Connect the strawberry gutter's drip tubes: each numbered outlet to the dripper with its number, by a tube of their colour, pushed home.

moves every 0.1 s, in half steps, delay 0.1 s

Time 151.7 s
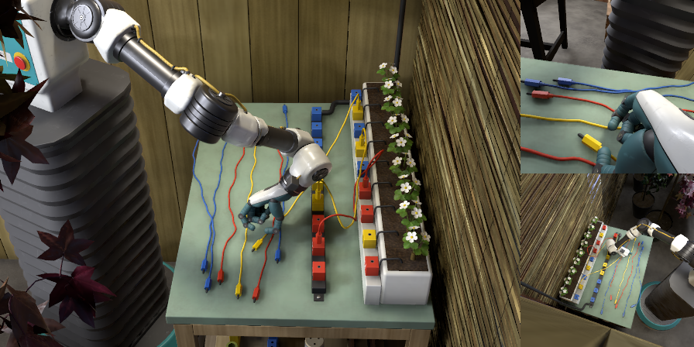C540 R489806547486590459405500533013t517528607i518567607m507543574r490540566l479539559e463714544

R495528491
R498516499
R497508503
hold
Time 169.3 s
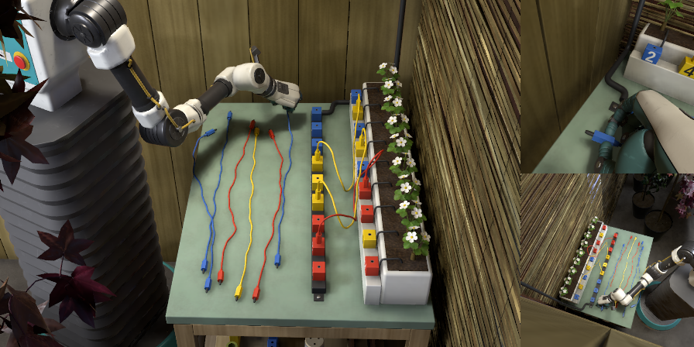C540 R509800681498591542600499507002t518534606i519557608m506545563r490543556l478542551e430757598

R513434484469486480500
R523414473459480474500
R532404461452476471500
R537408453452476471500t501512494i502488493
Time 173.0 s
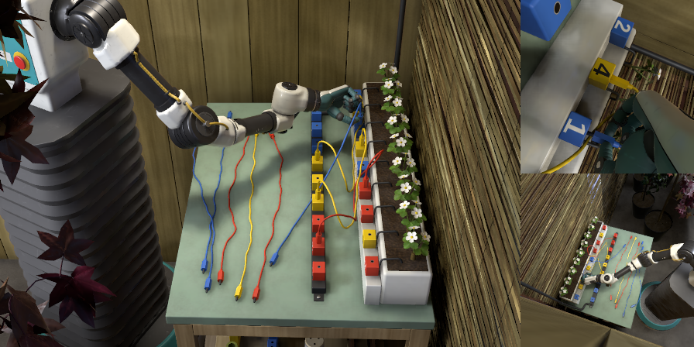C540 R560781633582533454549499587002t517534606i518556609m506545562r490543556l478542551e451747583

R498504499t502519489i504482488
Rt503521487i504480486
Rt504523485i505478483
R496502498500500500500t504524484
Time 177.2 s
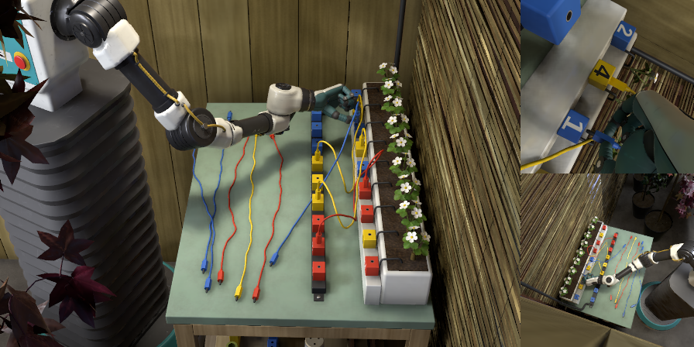C540 R559779633584525452550502587001t517535607i519556610m506546562r489544555l478542550e450748583

R503498499
R500500500
R498504499
R497506501
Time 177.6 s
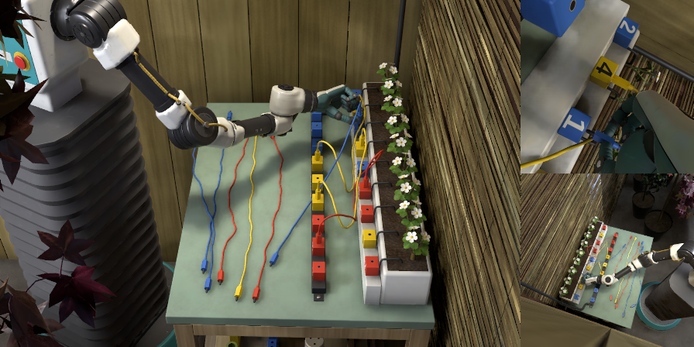C540 R560780633584525452549502587002t517535607i519556610m506546562r489544555l478542550e450748584

hold
R498504499t502514492i503485490r500500501l500500501
Rt502516491i503483489
Rt503519489i504481487
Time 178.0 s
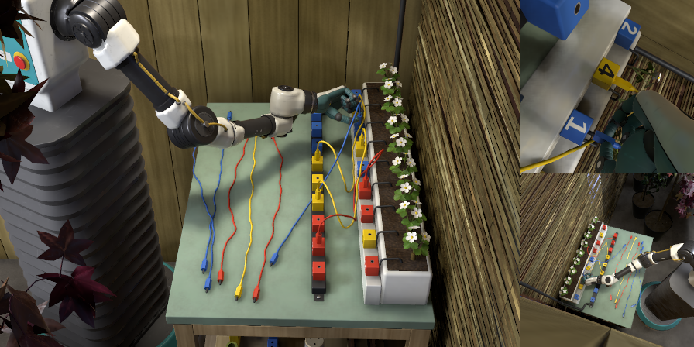C540 R560781633584525452549501587001t517535607i518557610m506546562r490544556l478542550e451748584

R496502500t503521487i504479484
Rt504523485i505477482
Rt504524483i505476480
hold
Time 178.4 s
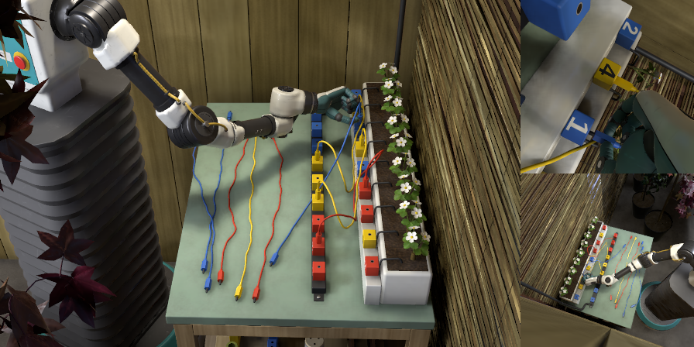C540 R560781633584525452549501587001t516535607i518557610m506546562r490544556l477542551e451748584

Ri506476480
R496504498502500501500
R496508498
R496514498504500502500
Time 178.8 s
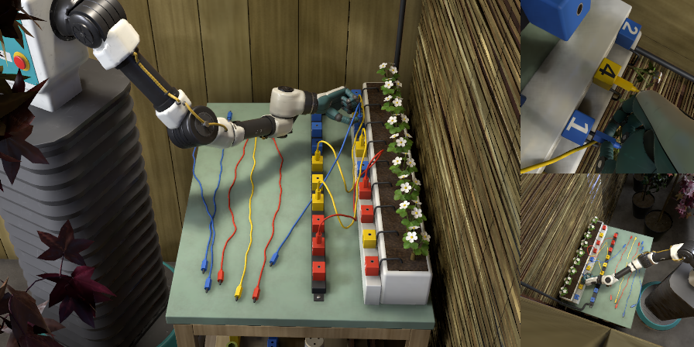C540 R560781633584525452549501587001t516536607i518557610m506546562r490544556l477542551e451748584

R494520498506500502500
R495522496506500501500
R495524496
R495524496504500502500
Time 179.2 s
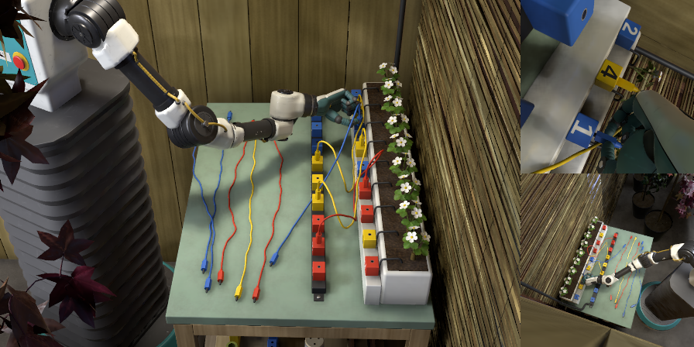C540 R560783633584526453549497587000t515536606i518557610m506546562r490544556l477542551e451747585

hold
hold
hold
R494512498t503513493i503486491
R496506500t500500501i500499500
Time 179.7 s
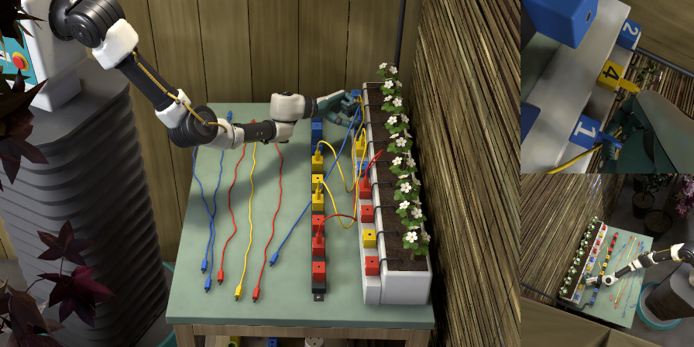C540 R560783633584527454549496587000t515536606i518557610m506546562r490544556l477542551e451747584

R496500500t500498500i500502500
R492494503t500495501i499504500
R482482507t501489499i499511498m500499503r500499502l500499501
R467474516498500499500t502492501m500498507r500498506l501498504
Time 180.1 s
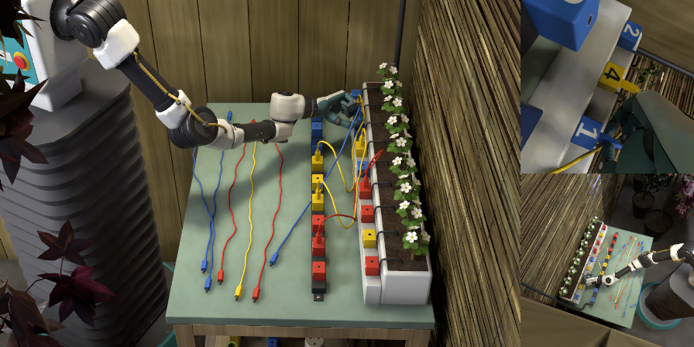C540 R559784633584528453549497587006t514533607i518561610m506546562r490543556l477542551e450748584

R443466521495500502500t502497500i500505498m500498507r500499504l501499503
R424462520491500507500i500500499m500499507r501497504l501499505
R406466506481498518500t501501499i500498499m500500505r500499504l500500503
R398470489474494530500r500498503
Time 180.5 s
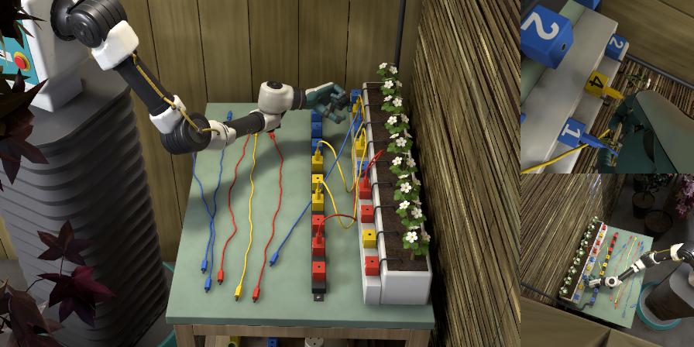C540 R548778637583529452549502587014t517527607i517568608m506543571r490540562l478540556e443752579

R390472482472484540500i500499500m500500502r500500502l500500502
R390468482472476545500r500500502
R392466484473468543500
R394468488473464543500
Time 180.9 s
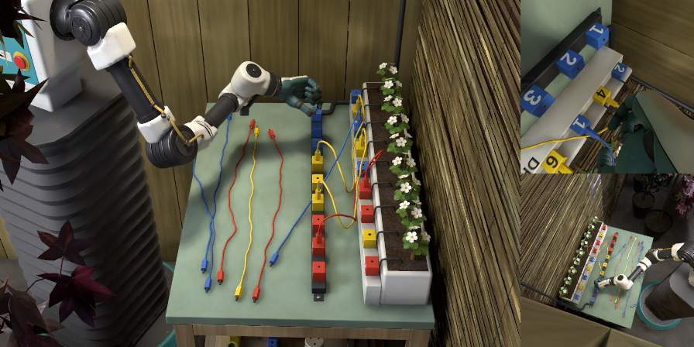C540 R526773634580542456533530589013t517528606i517567608m506543574r490540565l478540558e439750566

R400478484469462541500l501499501
R414492477466464540500
R429510463460466537500
R442524453456468536500
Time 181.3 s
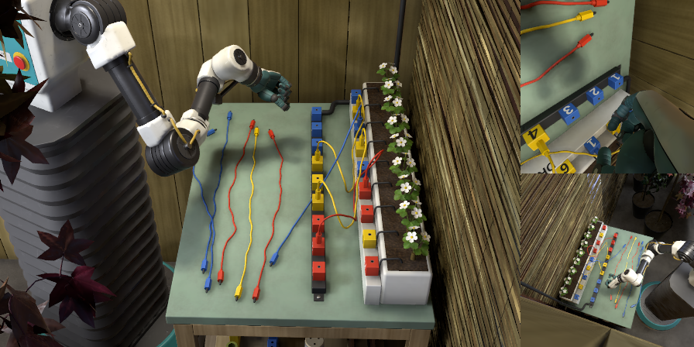C540 R507770630577555467499553585013t517528606i517567608m506543574r490540566l479539559e444742554

R453532443454470537500
R461536438454470537500
R469536430455472535500
R471538425455474535500
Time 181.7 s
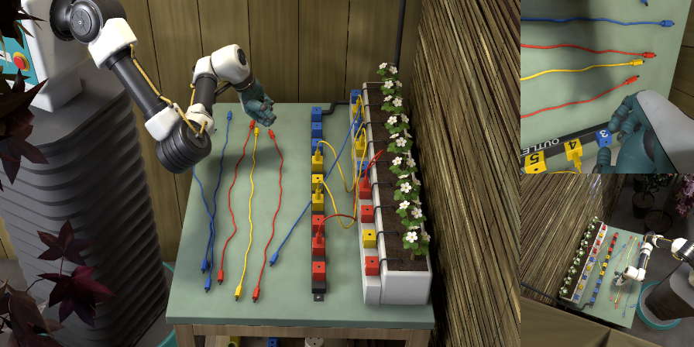C540 R497777618570562465467572561013t517528606i517567608m506543574r490540566l479539559e453729546

R475536420454476537500
R479532417455476539500
R481528412456478542500
R484524406458480543500
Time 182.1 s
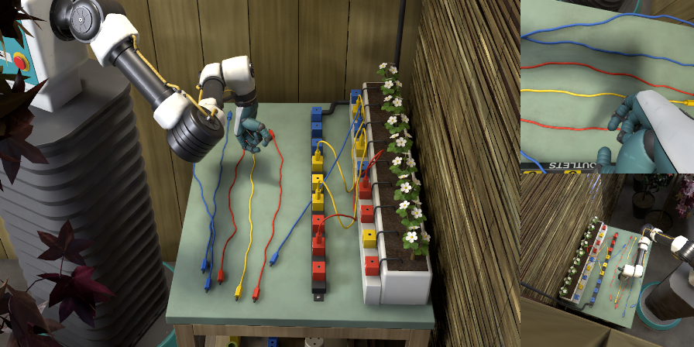C540 R492785601561567456440574529013t517528606i517567608m506543574r490540566l479539559e461717543

R485518402461482546500
R487512399464484550500
R489508398468486554500
R492504397474492556500
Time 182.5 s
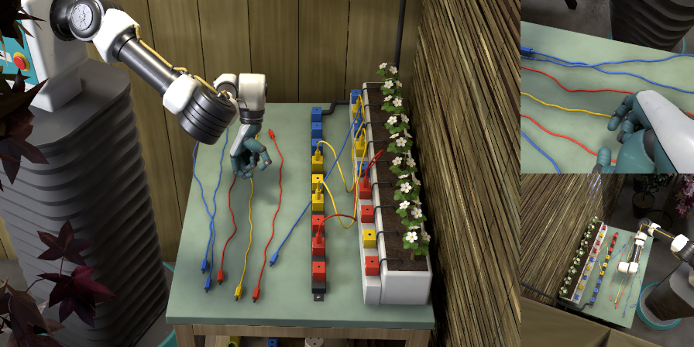C540 R489789580545571445416555502013t517528606i517567608m506543574r490540566l479539559e468704544

R495498395481496559500
R500496398491502561500
R509500402506510557500
R522506407523516549500
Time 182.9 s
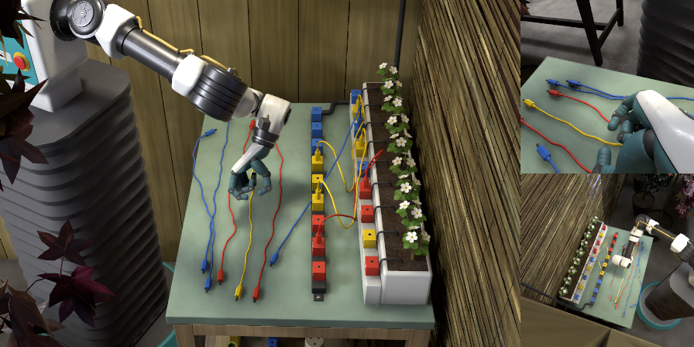C540 R487790560516577439401516496013t517528606i517567608m506543574r490540566l479539559e473695547

R538518416537520531500
R550528423545520513500
R547530435540516498500
R537522455530510491500
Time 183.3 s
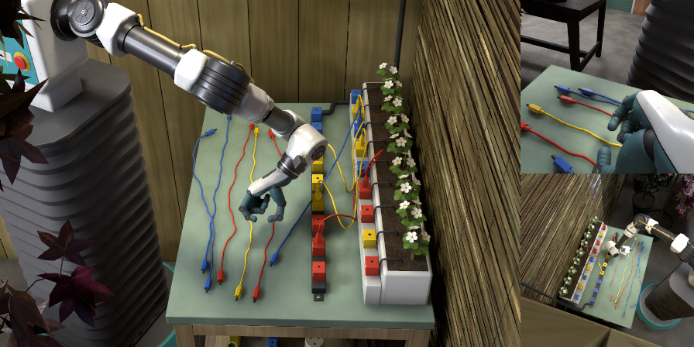C540 R495796544494591460401497510013t517528606i517567608m506543574r490540566l479539559e472695546

R518512477516504494500
hold
R499496502501500498500
hold
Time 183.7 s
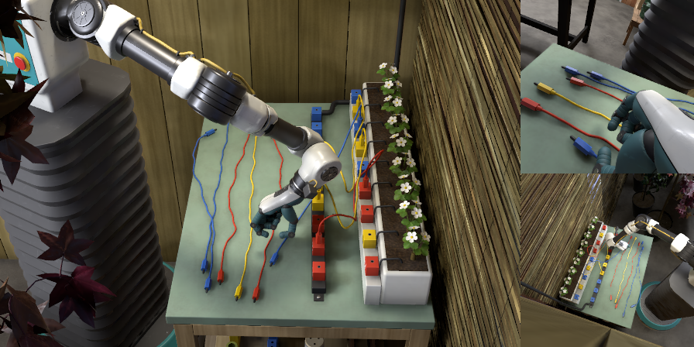C540 R499799539495595470401499513013t517528606i517567608m506543574r490540566l479539559e471698545

hold
R496504494
R497518486
R496536479
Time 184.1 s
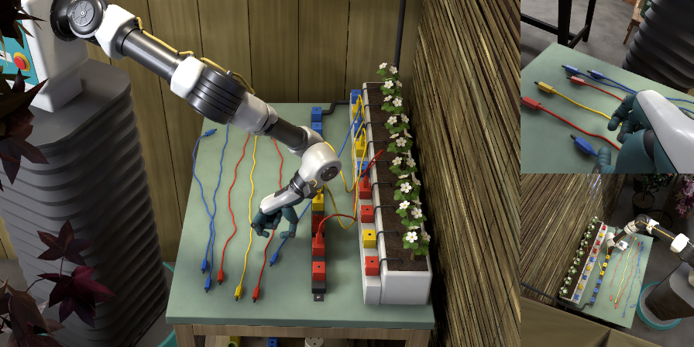C540 R499800538496595470401500513013t517528606i517567608m506543574r490540566l479539559e469701544

R496546474498502499500
R493546480
R495536491
R496522500
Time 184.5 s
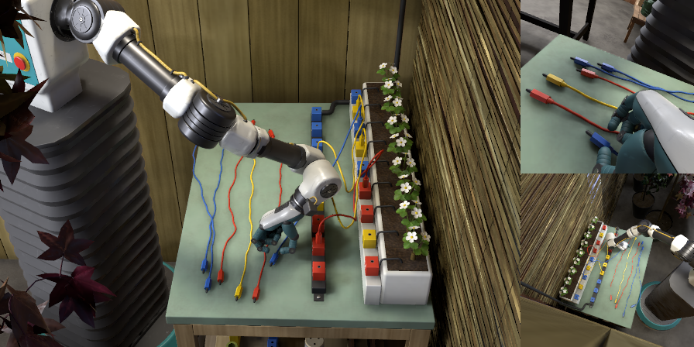C540 R499810534496595469401500515013t517528606i517567608m506543574r490540566l479539559e463717546

R497510503
R497502503
R497498501500500500500
hold
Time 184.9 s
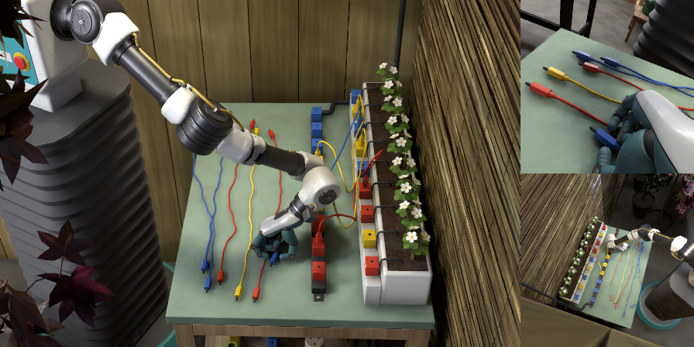C540 R499812534496595469401500514012t517528606i517566607m506543574r490540566l479539559e462720548

hold
hold
Rt500505501i500496501
hold
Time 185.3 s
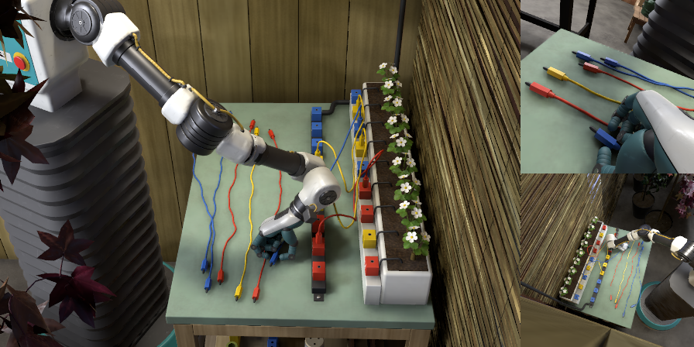C540 R499812534495595469401499514011t517529606i517566607m506543574r490540566l479539559e462720548

Rt500504500i500498500
Ri500501500
R499500502
Rt500501500
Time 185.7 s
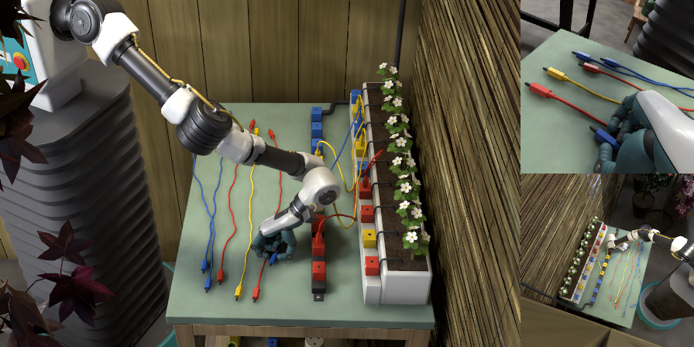C540 R499812534495595469401499514007t517533606i518566607m506543574r490540566l479539559e462720548

Rt500499499i500497500
Rt501507496i501490497m500500498r500501498l500500498
Rt500502500i500496501m500501500r500501500l501500500
Ri499503501m500500501r500500501l500500501
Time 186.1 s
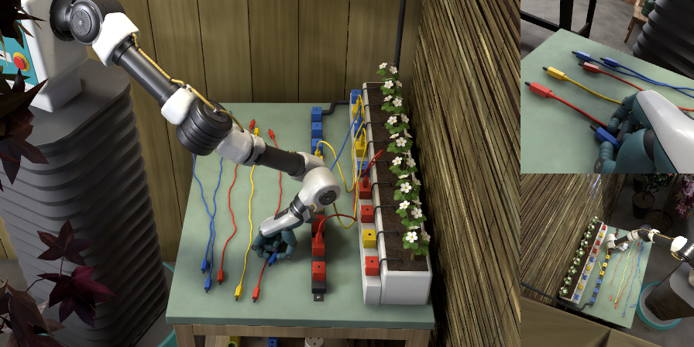C540 R498812534495595469401499514002t518536605i518561606m506543573r490541565l479539558e462721548

Rt501501499i501497499m500500501r500499500l500500501
Rt500500499i500497500m500500498r500500498l500500498
Rt500501499
R499492502t500502500i500496500m500500497r500501498l500500498
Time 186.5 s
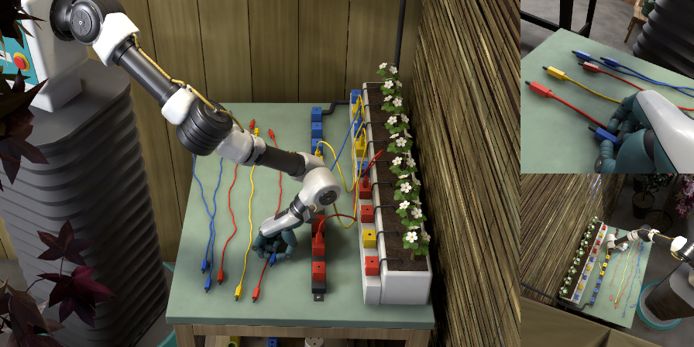C540 R498812534495595469401499514002t518536605i518561606m506543572r490540564l479539558e462720548

R499488502t501503499i501495499r500501498
R501478503t501504498i501494498m500500498l500501499
R499464506t501506498i501494498
R500448515t501507497i501494497r500500499l501500499
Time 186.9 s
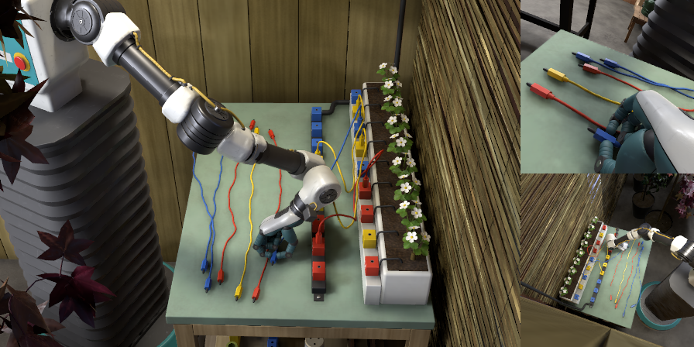C540 R499809534495595469401500514001t518536605i518559607m506543570r490541562l478540556e463716546

R500440522i501493497m500500499
R500446522t501509496i502492496r500500499l500500499
R499460517r500500499
R497478512t501510495i502491496m500500499
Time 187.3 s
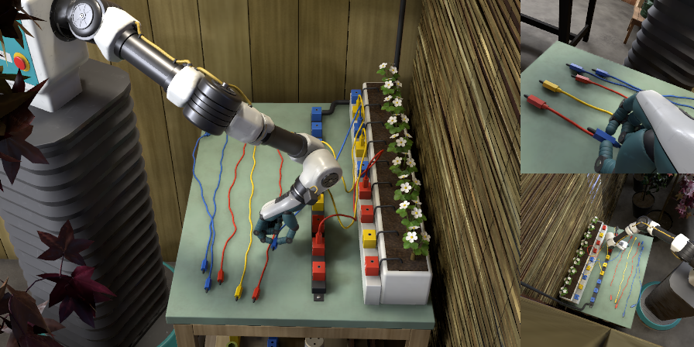C540 R499800537496595469401500514000t518536606i519559607m506543569r490541561l478540555e469701544

Rt501511494i501490495r500500499
hold
Rt501512494i501489494l501500499
hold
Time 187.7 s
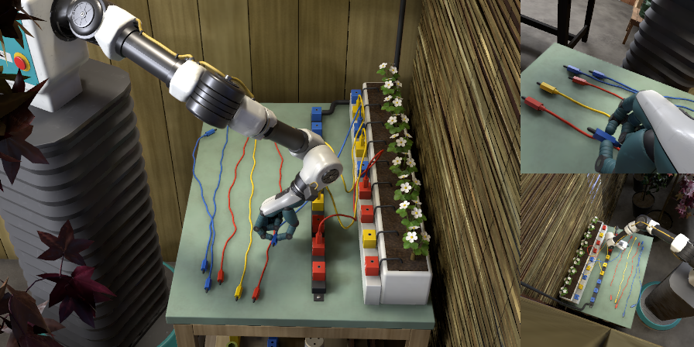C540 R499800538495595469401500514000t518536606i519559608m506543568r490541561l478540555e470700544

Rt502513493i502488493m500501499r500501499
hold
R497492503t502514492i502486492m500500499l500501499
hold
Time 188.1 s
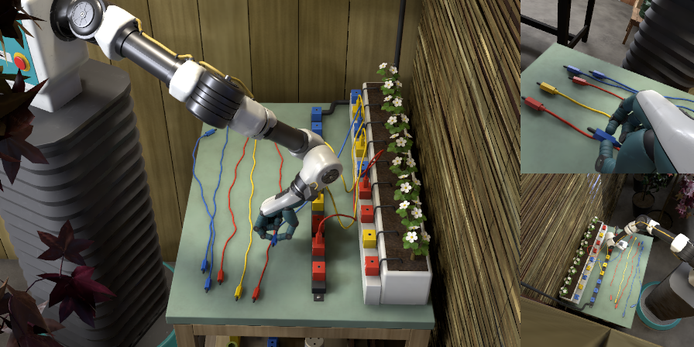C540 R499800538495595469401500514000t518537606i521559608m506544567r490542560l479540554e470700544

R497492503t502515491i500485491m500500499r499500499
hold
Rt504517489i497486490m500500499r500500499l500500499
hold
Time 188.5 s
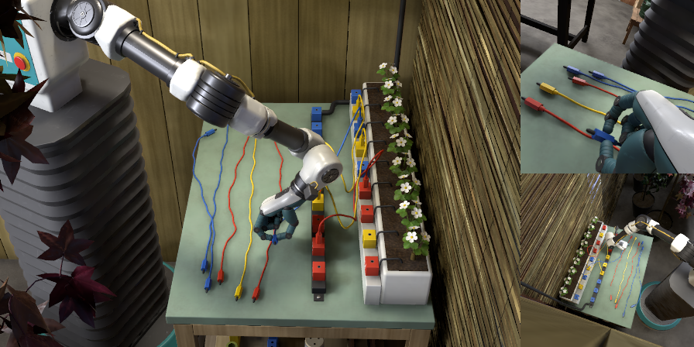C540 R499799538495595469401500514000t517537606i520559608m506544566r490542559l478541553e470699544

Rt504517489i502484489m500500499r500500499
hold
Rt503519488i504483489r500501499
R494488515499498502500
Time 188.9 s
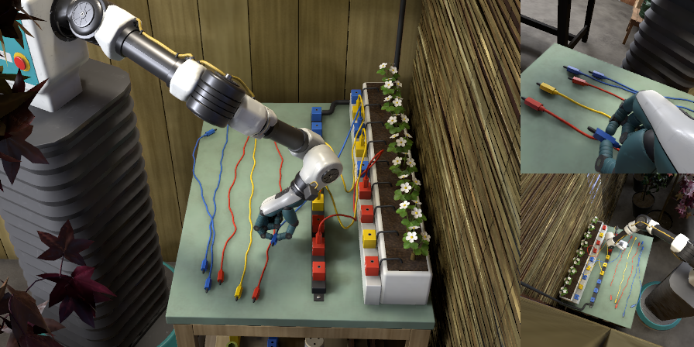C540 R499799538495595469401500514000t518536607i518559608m506544565r490542558l478541553e470699544

R488480532499498506500t503520486i504482488m500501499l500500499
R481466559498496514500
R476452587497494518500
R475444609491492516500t504521485i504481486m500500499r500500499l500501499
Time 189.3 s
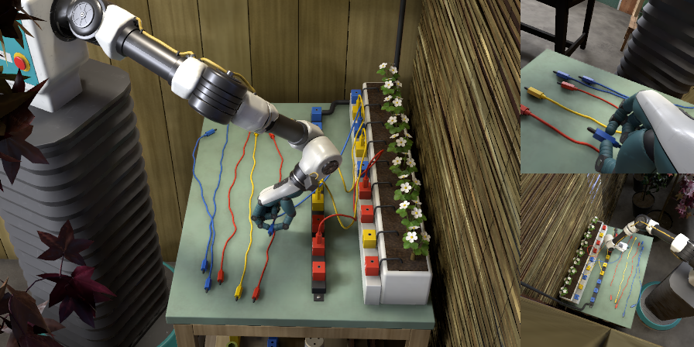C540 R496794548489594468401492512000t518537606i518559608m506545564r490543557l478541552e472698546

R478442617485492509500
R485450622483494493500t504522484i504480486m500500499
R494458621482498477500
R504466623483506462500
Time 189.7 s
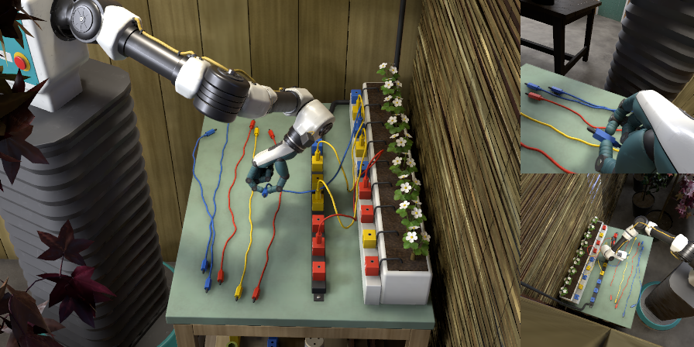C540 R494785572493590457400496508000t518537606i519559608m506545563r490543557l478542551e473701549

R513474623490516452500
R521478618497522446500
R524482612504528445500
R526482607512532446500
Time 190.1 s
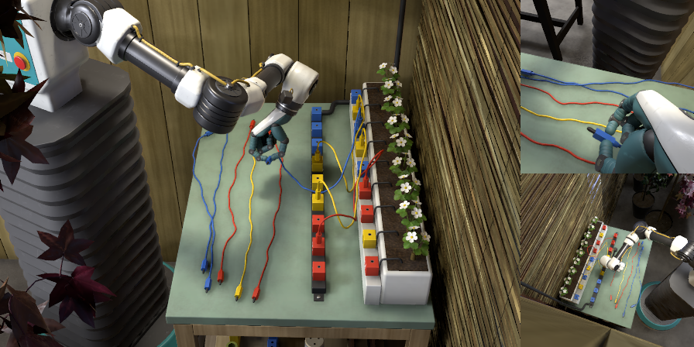C540 R499780595518586453407530521000t518537606i519559608m506545563r490543557l478542551e471712553

R528480603518534449500
R531478596520536454500
R532476594523538456500
R533472590526540459500
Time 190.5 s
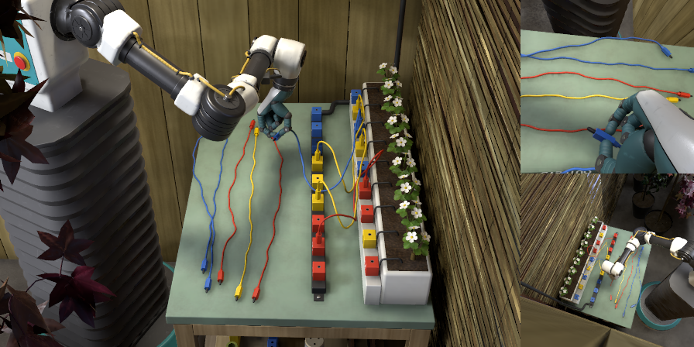C540 R506776615534583457430553547000t518537606i519559608m506545563r490543557l478542551e469720559

R535470587528540460500
R538468579529542462500
R540468576531542463500
R541466567532542466500
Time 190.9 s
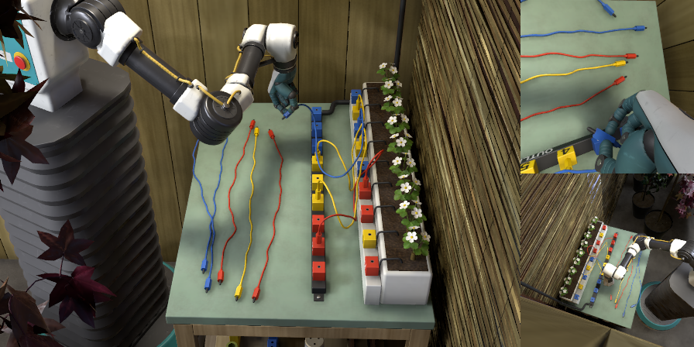C540 R514770631544581462462555574000t518537606i519559608m506545563r490543557l478542551e466728565

R543466562531542468500
R546464555533544468500
R548466551533544468500
R550470541531544468500
